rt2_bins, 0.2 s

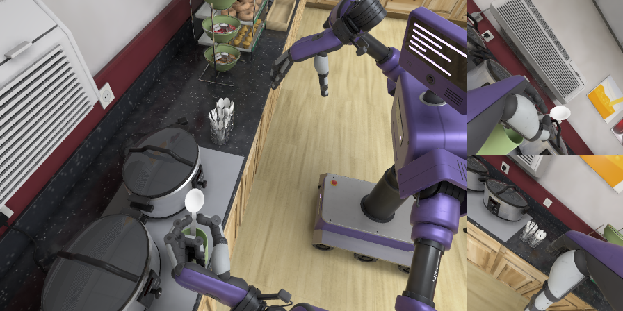R 653 112 245, 0 0 -100, 100 0 0, 168, tips 26 -19 216, 37 182 218, 7 183 219, -22 184 213, -49 181 180. L 856 756 238, 48 -87 11, -86 -49 -17, 0, tips 29 -63 196, 31 -99 198, 11 -78 110, -18 -75 98, -39 -74 89. Camera 660 1050 925, 17 -60 -78, -96 -28 1

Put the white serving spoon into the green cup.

0 128 128 128 128 128 128 0 128 128 128 128 128 128 128 128 128 128 128 128 128 128 128 125 134 127 128 128 128 255 128 128 128 128 128 128 128 128 128 128 128 128 128 128 128
